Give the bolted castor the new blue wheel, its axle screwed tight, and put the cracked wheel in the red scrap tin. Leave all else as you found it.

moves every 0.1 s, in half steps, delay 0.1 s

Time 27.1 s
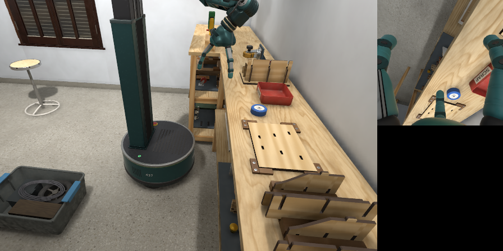C534 R537583474500600500599500485148t500416653i573542653m427542653e513512521

hold
B500500498
B500500493
B500500485
B500500476
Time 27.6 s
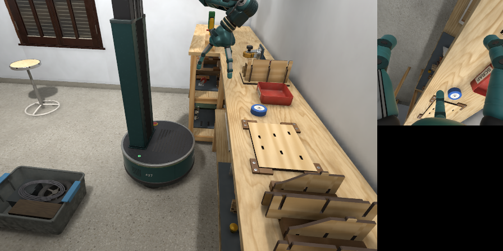C534 R536583473500600500599500484148t500416653i573542653m427542653e513512521

B500500468
R498500498 B500500461
B500500454
B500500448
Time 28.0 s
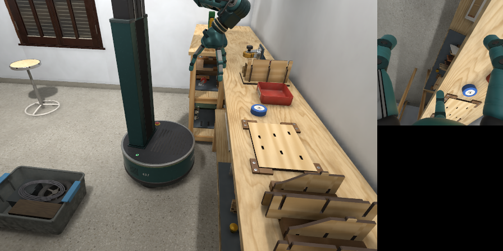C534 R524583465500600500596500473148t500416653i573542653m427542653e506512514

B500500442
B500500436
B500500431
R498500498 B500500426
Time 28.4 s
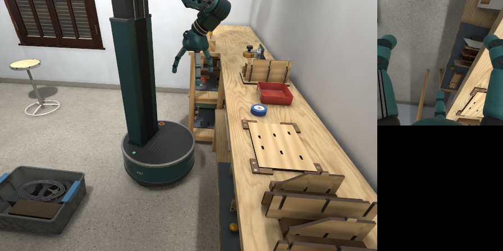C534 R504583454500600500590500456148t500416653i573542653m427542653e496512506

B500500422
B500500419
B500500417
B500500415
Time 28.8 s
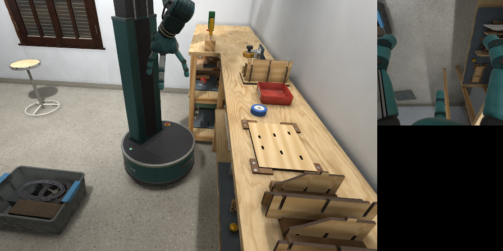C534 R479583447500600500579500438148t500416653i573542653m427542653e484512500

B500500413
B500500413
B500500413
B500500414
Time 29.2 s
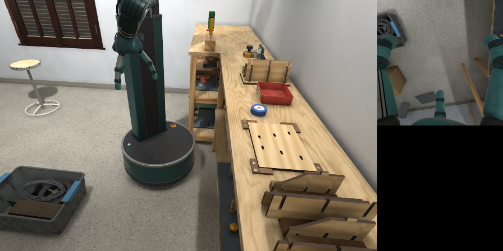C534 R444583445500600500558500419148t500416653i573542653m427542653e461512495

B500500415
B500500418
B500500421
B500500425
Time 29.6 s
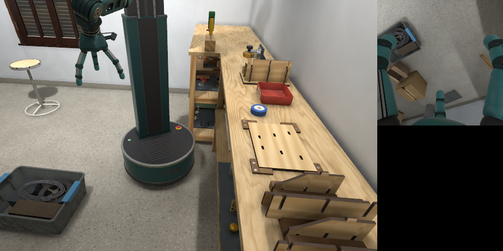C534 R418583450500600500540500408148t500416653i573542653m427542653e447512495

B500500430
B500500434
B500500440
R502500500 B500500446
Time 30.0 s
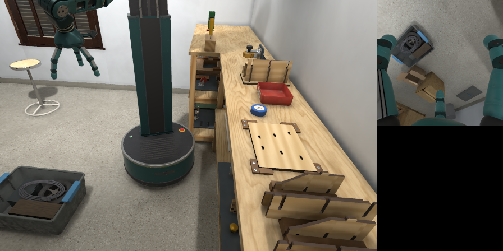C534 R392583462500600500519500402148t500416653i573542653m427542653e429512500

B500500453
B500500460
B500500467
R502498500 B500500475
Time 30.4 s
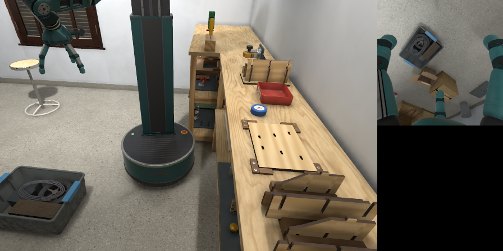C534 R380583470500600500506500400148t500416653i573542653m427542653e421512503

B500500482
R502500498 B500500490
B502500498
B511500507
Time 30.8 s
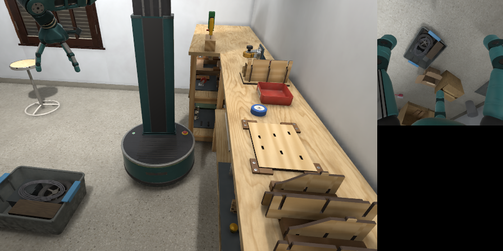C534 R377583473500600500503500400148t500416653i573542653m427542653e419512504

B523500516
B537501524
R502504489 B548501531
R504504489 B556502536
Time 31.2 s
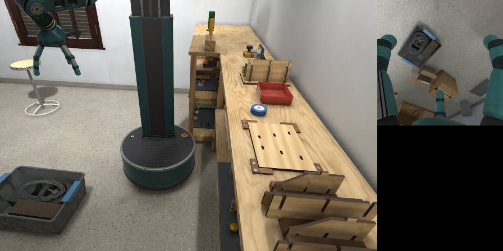C534 R382583459500600499508499400148t500416653i573542653m427542653e422512495

B562502540
B566503542
B566502541
B563502539
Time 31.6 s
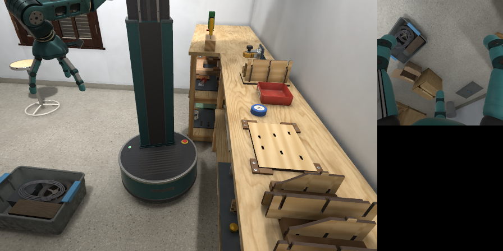C534 R401583419500600500521500402148t500416653i573542653m427542653e436512458

B557502536
B550502532
B539501524
B527501515
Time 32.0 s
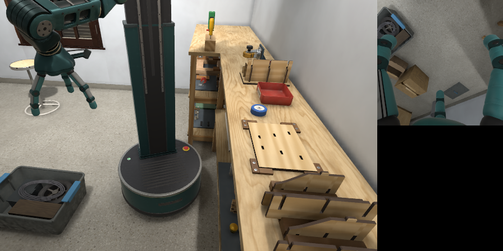C534 R415584395500600501529501404148t500416653i573542653m427542653e446512440

R495496509 B513500508
R495496509
hold
hold
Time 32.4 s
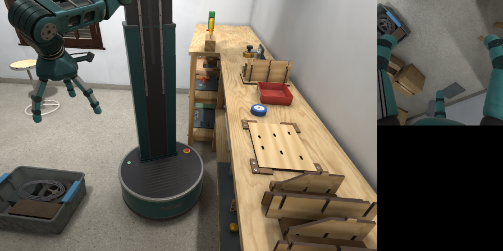C534 R419583390500600500531500405148t500416653i573542653m427542653e450512433

hold
hold
hold
hold
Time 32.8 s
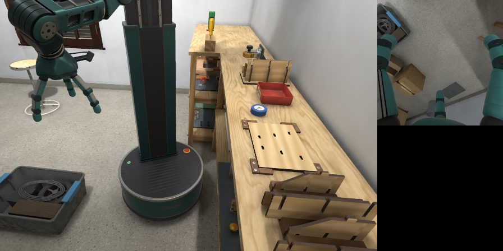C534 R419583390500600500531500405148t500416653i573542653m427542653e450512433

hold
R516494485t500501500i499500500m501500500
R536490463498498500500t500507500i494497500m506497500
R563486441498496500500t500512500i490494500m510494500
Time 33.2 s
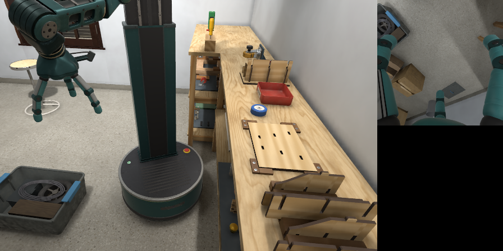C534 R421582388500600500531500405148t500417653i572542653m428542653e450511432

R585482425496496501500t500511500i490494500m510494500
R602478420490496502500t500508500i491495500m509495500
R611476424486496502500t500505500i491495500m509495500
R619476433484496501500t500505500i491495500m509495500
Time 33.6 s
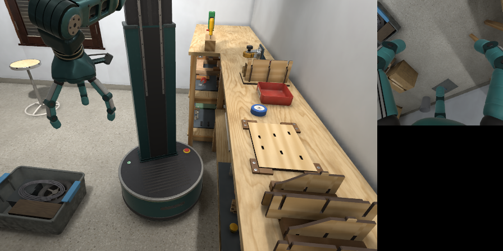C534 R442578371498600494535495406118t500431653i558533653m442533653e461504421

R623476437484496499500t500506500i491495500m509495500
R626478444485496496500t500507500i491495500m509495500
R627478450487496494500t500508500i490494500m510494500
R631480462489498494500t500508500i490494500m510494500
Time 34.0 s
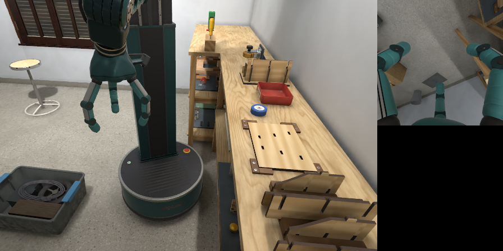C534 R468573358500599483537484408095t500440653i546527653m454527653e474499416

R635480471491498493500t500508500i490494500m510494500
R638484487493498493500t500508500i490494500m510494500
R636488501495500493500t500508500i489494500m511494500
R637492517497500492500t500510500i489494500m511494500
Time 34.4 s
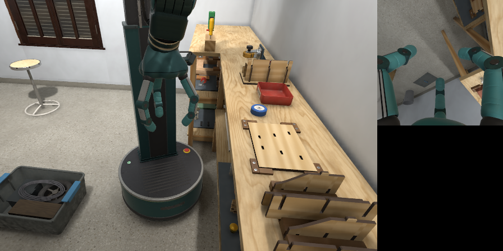C534 R494570355503598478537479410073t500449653i536521653m464521653e485494414

R635492528499500492500t500512500i495497500m505497500
R633496540501502492500t500512500i496497500m504497500
R630496549503502491500t500512500
R627496558505502493500t500509497i486492495m514492495
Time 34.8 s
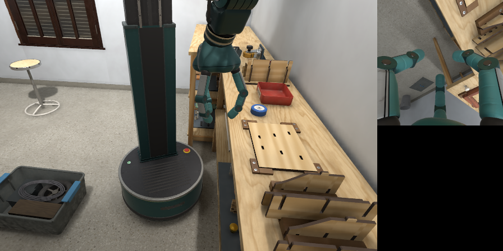C534 R525569363508597478535476409049t500465653i527516653m473516653e502494419

R624496562507504493500t500502500i499499500m501499500
R621496569505506493500t500501500
R618496575505506495500i506503502
R611496583507506495500
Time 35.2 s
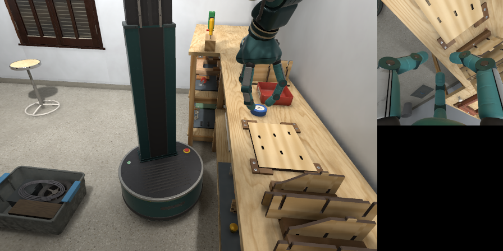C534 R551568377511598481530478407043t500469652i525514653m475514653e514494425

R608494587507508495500
R601498594508510497500
R596496599508510499500
R589496607508512501500
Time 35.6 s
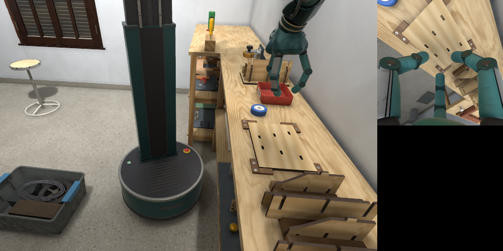C534 R573567397511598485523483404044t500469652i526515653m474515653e525494434

R582496612508514501500
R571498620509514503500
R560498626509514505500
R546498630507516505500
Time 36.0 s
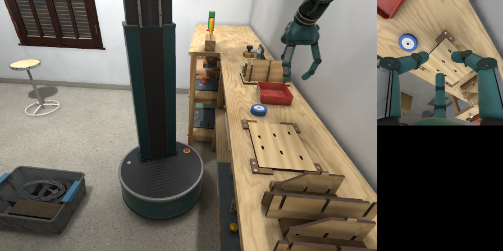C534 R588566422507599489514489402044t500469652i526515653m474515653e532498447

R535498634505518507500
R523498638505518507500
R517496639503520506500
R513498640503522504500
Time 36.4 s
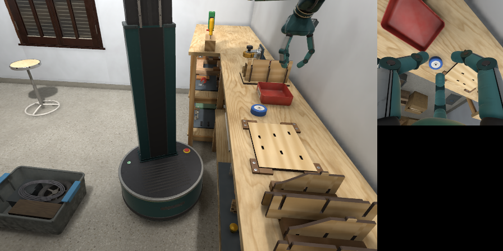C534 R594566447502600492503492400044t500469652i526515653m474515653e533504458

R513498640502522502500
R512498640500524502500
R512498640500524500500
R510498640500526500500
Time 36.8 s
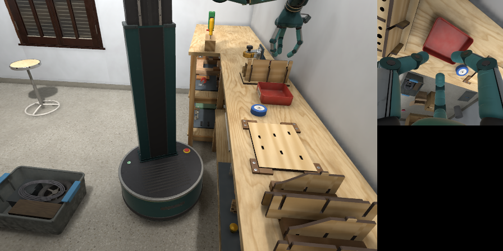C534 R596566476498600491486491401044t500469652i526515653m474515653e530512474

R507498639500526500500
R497498638500526500500
R485496638500526498500
R470496635500528498500
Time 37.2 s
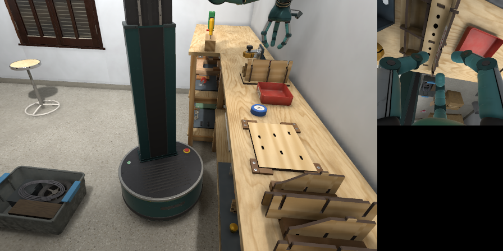C534 R597565505497600491468490406044t500469652i526515653m474515653e529515488

R459496631500528500500
R450498622500526500500
R450498610500524500500
R457500582500520500500
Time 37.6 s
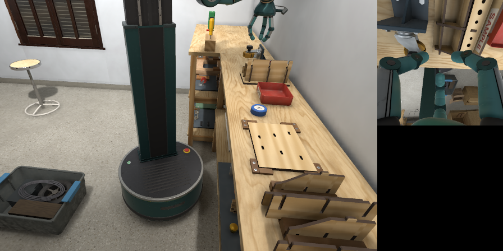C534 R587564535495599491449490415044t500469652i526515653m474515653e520519503

R469498556500514500500
R483500529
R493500509
hold
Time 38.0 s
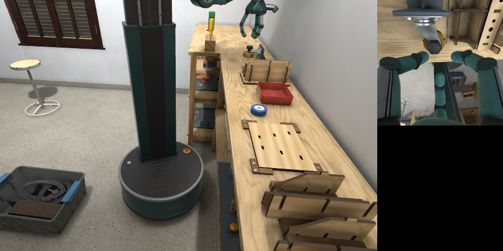C534 R583564543495599491443490418044t500469652i526515653m474515653e517520506

hold
hold
hold
R502504502500506500500
R505510503498512502500
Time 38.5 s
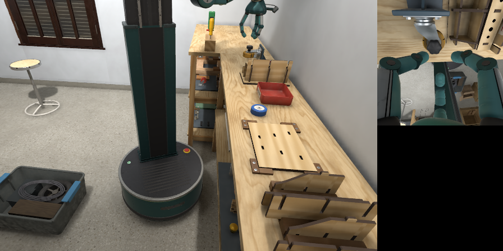C534 R583564542494599491443490418044t500469652i526515653m474515653e517520506

R505516505498520502500
R507522507498528502500
R507526507498530502500
R507528507498526502500
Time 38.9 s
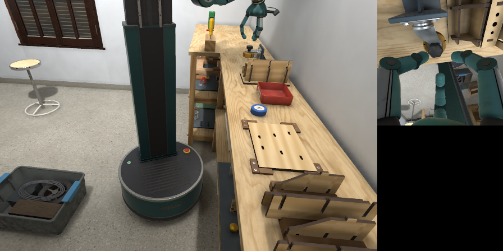C534 R584568543491599491433488427044t500469652i526515653m474515653e518519507

R505532505498520500500
R502534502498512500500
R500534500
R500528500
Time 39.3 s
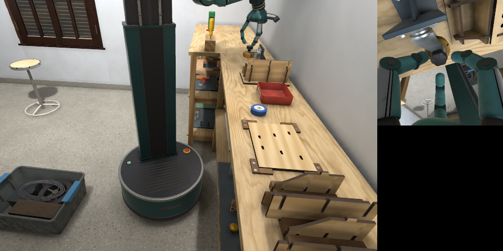C534 R585575544488599491423485438044t500469652i526515653m474515653e519518509

R500518500
hold
hold
hold
